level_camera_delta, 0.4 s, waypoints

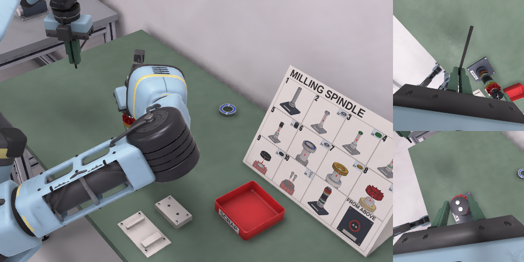R -154 788 1045, -26 77 58, 91 0 41, 43. L -318 735 1178, 1 100 0, 99 -1 -17, 4. Base. Camera 1006, 0 64 77, 100 -1 0

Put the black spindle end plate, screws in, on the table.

R544504433500500500490 L500499499500500500496 B500500500
